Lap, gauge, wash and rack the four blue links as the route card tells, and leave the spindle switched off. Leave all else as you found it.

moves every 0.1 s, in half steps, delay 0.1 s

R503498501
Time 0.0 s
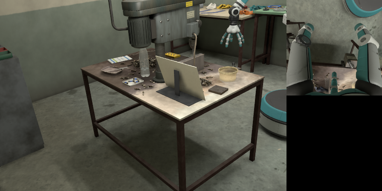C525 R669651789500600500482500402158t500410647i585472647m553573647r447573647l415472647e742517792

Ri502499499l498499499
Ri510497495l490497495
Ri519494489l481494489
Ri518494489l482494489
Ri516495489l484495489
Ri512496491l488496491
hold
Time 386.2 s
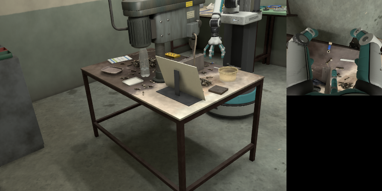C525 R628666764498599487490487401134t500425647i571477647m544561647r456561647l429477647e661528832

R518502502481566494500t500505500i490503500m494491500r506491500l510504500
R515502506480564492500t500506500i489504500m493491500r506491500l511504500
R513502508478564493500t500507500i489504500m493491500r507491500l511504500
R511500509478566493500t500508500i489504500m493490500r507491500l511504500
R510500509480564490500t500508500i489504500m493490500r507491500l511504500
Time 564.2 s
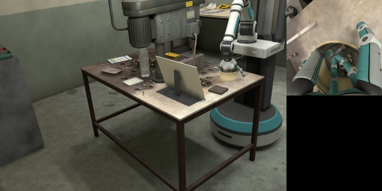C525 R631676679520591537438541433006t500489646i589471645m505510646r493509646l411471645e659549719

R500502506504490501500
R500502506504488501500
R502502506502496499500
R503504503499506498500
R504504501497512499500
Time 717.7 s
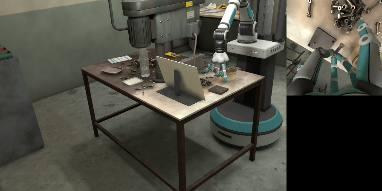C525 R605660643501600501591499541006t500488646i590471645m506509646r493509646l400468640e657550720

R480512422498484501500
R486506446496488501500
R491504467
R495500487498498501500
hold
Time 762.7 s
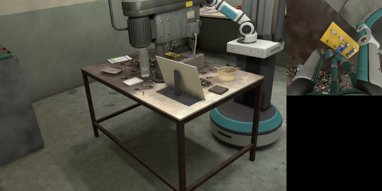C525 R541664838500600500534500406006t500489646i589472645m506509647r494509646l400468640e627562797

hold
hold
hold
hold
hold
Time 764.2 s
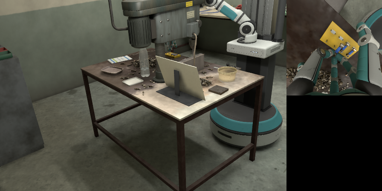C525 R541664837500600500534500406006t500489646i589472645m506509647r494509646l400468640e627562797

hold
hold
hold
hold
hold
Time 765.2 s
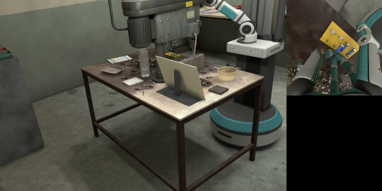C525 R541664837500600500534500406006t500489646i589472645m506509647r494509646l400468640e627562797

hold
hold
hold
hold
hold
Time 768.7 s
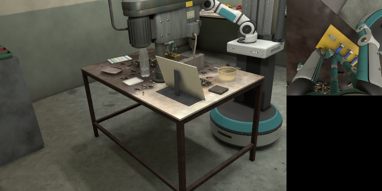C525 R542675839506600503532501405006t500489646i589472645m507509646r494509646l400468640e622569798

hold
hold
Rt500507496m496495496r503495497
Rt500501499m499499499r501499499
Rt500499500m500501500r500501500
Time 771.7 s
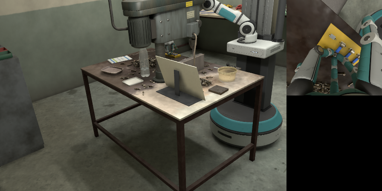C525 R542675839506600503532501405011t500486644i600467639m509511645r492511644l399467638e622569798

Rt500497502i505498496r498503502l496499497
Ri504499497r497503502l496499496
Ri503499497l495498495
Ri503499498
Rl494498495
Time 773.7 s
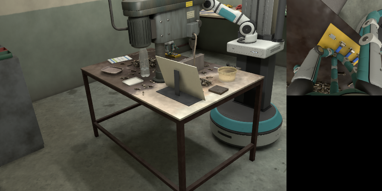C525 R542675839506600503532501405012t500486645i607465634m509511645r492512644l391464633e622569798

hold
hold
hold
hold
hold
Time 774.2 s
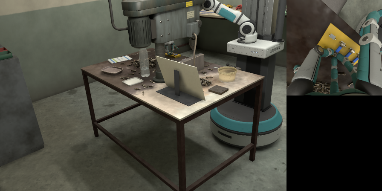C525 R542675839506600503532501405012t500486645i607465634m509511645r492512644l391464633e622569798

hold
R501496497
R502486495
R509474484t500498501m501503501
R517466469500498500500t500498500i504499497r499501501l496499496
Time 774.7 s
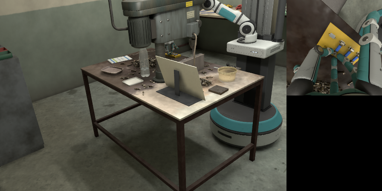C525 R542674838506600503532501405017t500483646i607465634m510513646r490514646l391464633e622569798

R527468444502496499500m501502500
R536478425502494499500t500499500
R543484416502494499500i503499497
R549492414501494497500
R551502413499494498500
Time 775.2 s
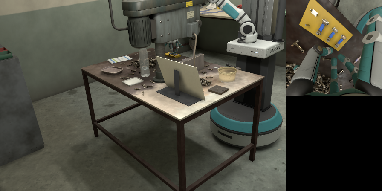C525 R551667820506600505536503407021t500481646i611464631m511515646r489514646l391465632e630556789

R554512416499492498500i501500499
R554518423501492497500
R551518432501494497500
R538514451499496498500
R524508471
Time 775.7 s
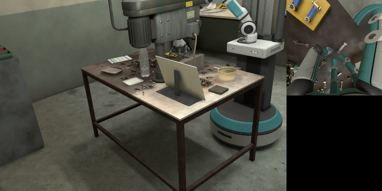C525 R565672799508599507542503409021t500481646i612464629m511515646r489515646l391465632e637546779

R512504485
hold
hold
hold
hold
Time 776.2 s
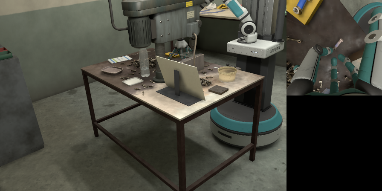C525 R567673796508599506543502410021t500481646i612463629m511515646r489514646l391465632e639545777

hold
hold
hold
hold
hold
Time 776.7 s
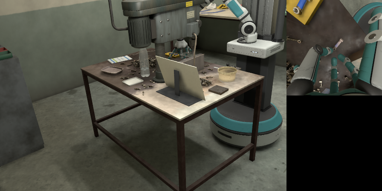C525 R567673796508599506543502410021t500481646i612463629m511515646r489514646l391465632e639545777

hold
R503506503500498500500
R504514507
R505520509500498500500
R505524509
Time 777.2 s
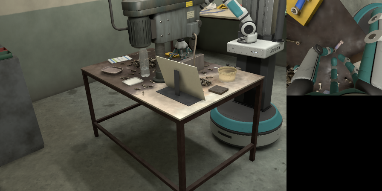C525 R567675797508599506544502410021t500481646i612463629m511515646r489514646l391465632e638546778

R504520505
R503514501
hold
Rr499501501
Rt500501500m499499500r500501501
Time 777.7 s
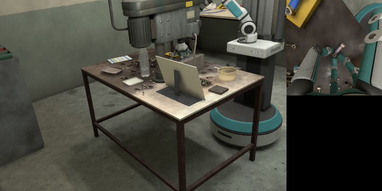C525 R567679798508599506544502410020t500481646i612463629m511515646r490513645l391465632e636547779

Rt500504500m497496500r502498501
Rt500504500
Rt500504500m497496500r501498501
Rt500504500m497496500r501498501
Rt500504500m497496500r502498501
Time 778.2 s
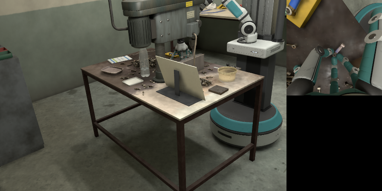C525 R568679798508599506544502410011t500486646i612463629m508511647r493510646l391465632e636547779

Rm497496500r502497501
R503504501t500502499m499498499r500500499
Rt500506496i498501502m497495496r502497497l498499498
Rt500510493i494502505m495493494r504495495l501500501
Rt500511493m494492494r505494495l505501504
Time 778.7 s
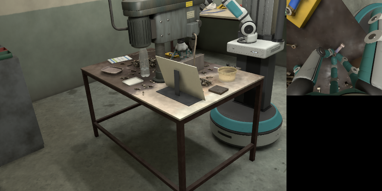C525 R568679798508599506544502410007t500488646i612464630m507509647r493509645l391465633e636547779

Rt500510494i494502505r505494496l506502505
Ri494502505m495492495l506502505
Ri494502505l505502504
Ri494502504
Ri494502504
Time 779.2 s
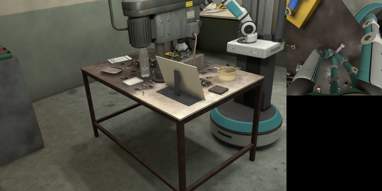C525 R568679798508599506544502410006t500488646i602467638m506509646r494509645l398467638e636547779

Ri493502504
Ri493502504l502501501
hold
Ri495502503l502501501
Ri496501502l505502503
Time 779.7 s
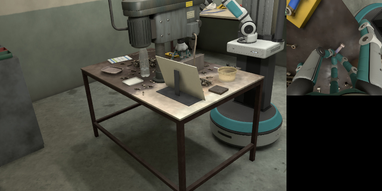C525 R568679798508599506544502410006t500488646i593470643m506509646r494509645l399467639e636547779

Rl506502504
hold
Ri498501501r504494496l506502504
hold
Rl504501502
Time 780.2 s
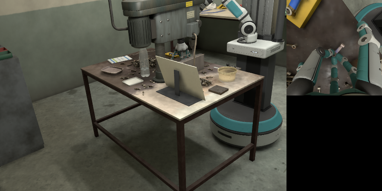C525 R568679798508600506544502410006t500488646i590471645m507509646r494509645l401468640e636547779

hold
R503498501
R503478501l506502503
R504456501
R513460495500498500500t500509495l506502503
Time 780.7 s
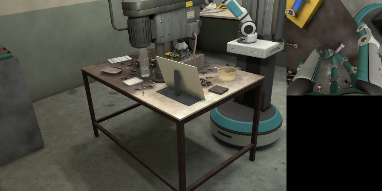C525 R568677798508599506544502410006t500488646i589471645m506509646r494509645l404469642e637547779

R524474490
R542476481499496503500
R561470473497494503500
R579460465495492504500
R592454460495490504500
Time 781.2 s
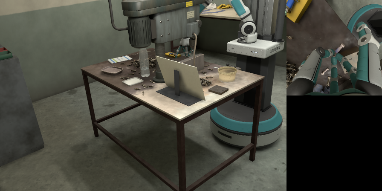C525 R576668795506600506547502412007t500488646i589471645m506509646r494509645l409471644e648539776

R595454457495486504500
R593456456494478502500
R587458451494460502500
R579460448496442499500
R570462440497428499500
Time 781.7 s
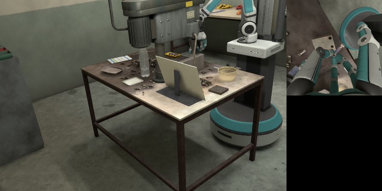C525 R603655781501600502569501427007t500488646i589471645m506509646r494509645l410471644e678529769

R562466434497420499500
R552472423497426499500
R542478414497438499500
R532484402497450499500
R523488395497460499500
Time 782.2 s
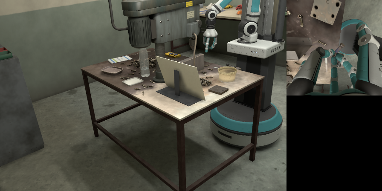C525 R619648760500600501599500484007t500488646i589471645m506509646r494509645l410471644e702529768

R517492389497468499500
R511496389497474499500
R502502387497480499500
R493506386497484499500
R485510387497486499500
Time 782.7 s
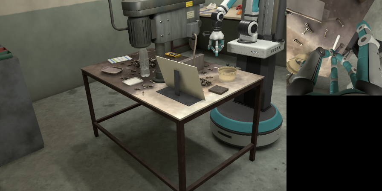C525 R622647730500600501599500511007t500488646i589471645m506509646r494509645l410471644e698529772

R478514387497490499500
R477516388498492501500
R476516386498492501500
R477514388497492499500
R477516388497492499500
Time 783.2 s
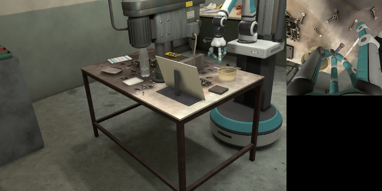C525 R618650702500600501598500520006t500488646i589471645m506509646r494509645l410471645e679529758

R477516388498492501500
R477516388498492501500
R477516388496490501500
R475516390496488501500
R475516390498488501500
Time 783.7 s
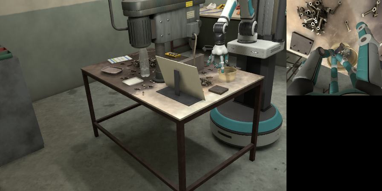C525 R611655668500600500596500529006t500488646i589471645m506509646r494509645l410471645e665537737

R475518390498486501500
R473520391498482501500
R472518393498482501500
R476518405498484501500
R479514420498486501500
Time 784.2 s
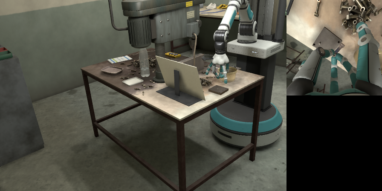C525 R604661637500600501590500544006t500488646i589471645m506509646r494509645l410471644e656553716

R485508444498490501500
R490504465498494501500
R495502485
hold
R501498502498500501500
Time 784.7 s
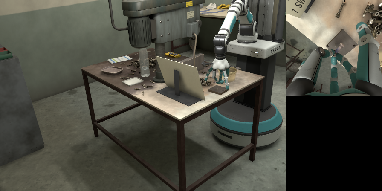C525 R601663626500600500587500550006t500488646i589471645m506509646r494509645l410471645e652564707

hold
hold
hold
hold
hold
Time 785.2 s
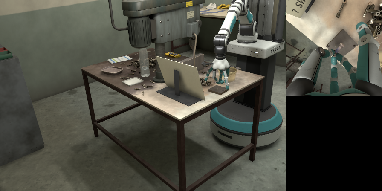C525 R601663626500600500587500550006t500488646i589471645m506509646r494509645l410471645e652564707

hold
hold
hold
hold
hold
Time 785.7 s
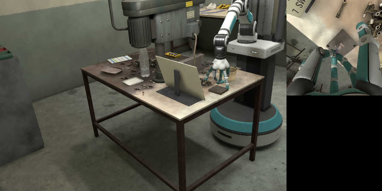C525 R601663626500600500587500550006t500488646i589471645m506509646r494509645l410471645e652564707

Rr503493496l501500501
hold
hold
hold
hold
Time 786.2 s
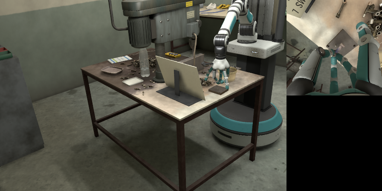C525 R601663626500600500587500550006t500488646i589471645m506509646r493508645l410471645e652564707

hold
hold
hold
hold
hold
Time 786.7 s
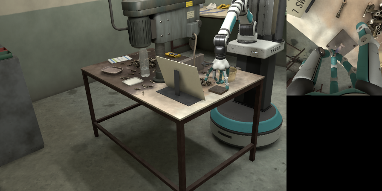C525 R601663626500600500587500550006t500488646i589471645m506509646r493508645l410471645e652564707

Rr505494496l500500499
hold
hold
hold
hold
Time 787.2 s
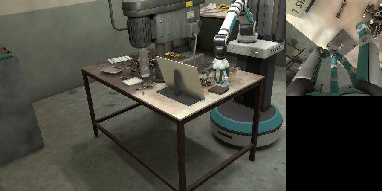C525 R601663626500600500587500550006t500488646i589471645m506509646r493508645l411471645e652564707

hold
hold
R498508505505498502500
R494520506513498506500
R494530506515498507500
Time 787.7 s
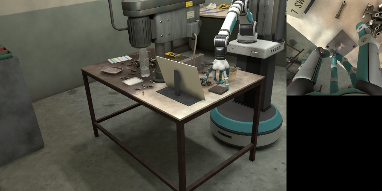C525 R601665626498600503586500550006t500488646i589471645m506509646r493508645l411471645e652565706

R496532506513498506500
R498528505
R499520504503500501500
R499516504500500500500
R501516502
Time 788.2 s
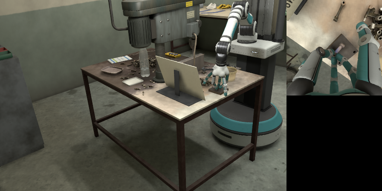C525 R600672627495599511586499551006t500488646i589471645m506509646r493508645l411471645e651571702

R501514504497500499500
R501510504
hold
R501502502
hold
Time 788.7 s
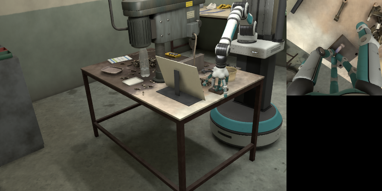C525 R599675627495599509586499551006t500488646i589471645m506509646r493508645l411471645e651572702

hold
hold
hold
hold
hold
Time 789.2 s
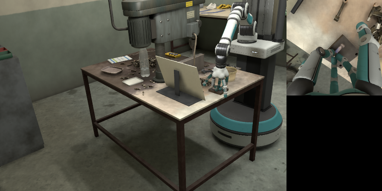C525 R599675627495599509586499551006t500488646i589471645m506509646r494509645l411471645e650572702

hold
hold
hold
hold
hold
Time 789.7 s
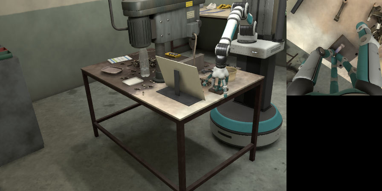C525 R599675627495599509586499551006t500488646i589471645m506509646r494509645l411471645e650572702

hold
R501496504
R501490504t500510495m494492495r505493495l500500501
R501476502
R501462502
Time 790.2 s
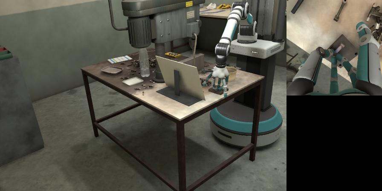C525 R599674627495599510586499551006t500488646i589471645m506509646r493508645l410471645e651572702

R501464502
R504472505
R511478515499502498500
R522478528497504499500
R539472552496506499500
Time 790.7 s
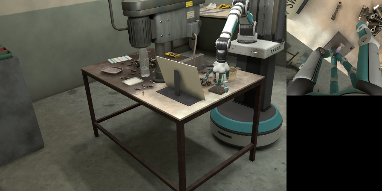C525 R601667628496599509586499551006t500488646i589471645m506509646r494508645l410471645e652567704

R555464570496510499500
R566458581495512498500
R567460585495512498500
R566468589495512498500
R565474592495512498500
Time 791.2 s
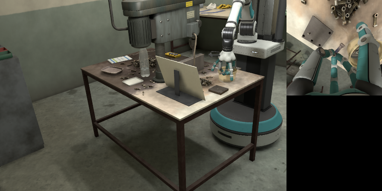C525 R617657649498600504591501542006t500488646i589471645m506509646r494508645l410471645e662546721

R563478593495512498500
R557480586497510497500
R542486566499508496500
R527490542499506498500
R513496521
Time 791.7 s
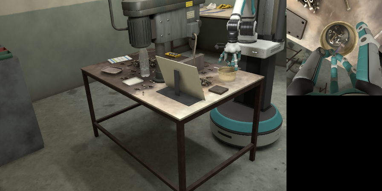C525 R632653670500600500595501533006t500488646i589471645m506509646r494508645l410471645e675533742

hold
hold
hold
hold
Rt500511493m495491494l499500499
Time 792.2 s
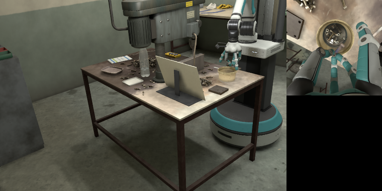C525 R633653671500600500595500532006t500488646i589471645m506509646r494508645l410471645e676532744

R499496504
Rl500500499
R499498504l501500500
hold
hold
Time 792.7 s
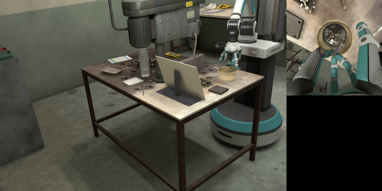C525 R633652672500600500595500532006t500488646i589471645m506509646r494509645l411471645e676532744

hold
hold
hold
hold
hold
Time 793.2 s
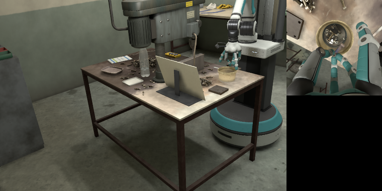C525 R633652672500600500595500532006t500488646i589471645m506509646r494509645l411471645e676532744

hold
hold
hold
hold
hold
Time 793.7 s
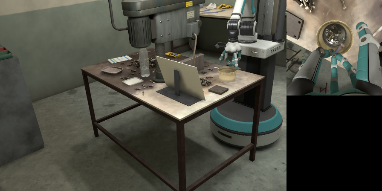C525 R633652672500600500595500532006t500488646i589471645m506509646r494509645l411471645e676532744

hold
hold
hold
hold
hold
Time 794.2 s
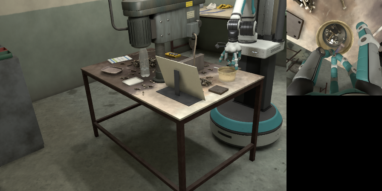C525 R633652672500600500595500532006t500488646i589471645m506509646r494509645l411471645e676532744

hold
hold
hold
hold
hold
